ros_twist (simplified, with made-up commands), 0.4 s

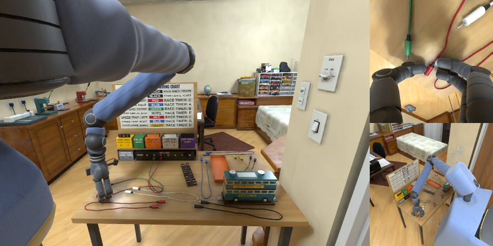R 535 -64 6, -5 5 -100, -79 -61 0, 21, tips 0 -23 159, 15 21 160, -15 21 161. Base. Camera -122 -425 556, 95 -4 -31, -5 -100 -2

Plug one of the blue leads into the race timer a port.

twist: {linear: {x: 0.005, y: -0.007, z: 0.052}, angular: {x: 0.00, y: 0.00, z: 0.00}}
gripper: {position: 0.015}
thumb: {thumb_x: 0.000, thumb_y: 0.016, thumb_z: 0.000}
index: {index_x: 0.000, index_y: -0.011, index_z: 0.000}
middle: {middle_x: 0.000, middle_y: -0.013, middle_z: 0.000}
cmd_vel: {linear: {x: 0.000, y: 0.000}, angular: {z: 0.000}}
